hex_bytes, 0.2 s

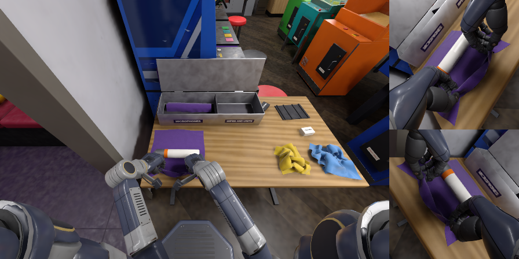R -13 644 264, -1 100 1, -42 -1 91, 0, tips 16 49 120, 22 58 126, 4 52 123, -12 52 121, -28 54 110. L -158 644 268, 1 100 0, -43 1 -90, 0, tips 16 -47 121, 21 -59 126, 4 -55 124, -12 -53 121, -28 -54 110. Base. Head 0 52. Camera 659, 0 79 62, 100 0 0

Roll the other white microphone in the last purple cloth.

8037EC7D9800800800FFF8058117FB8008008008008008008007F08008017F380080A80B7E6800800800FFF8097E87FC80080080080581280280080C800800800800800800800800800
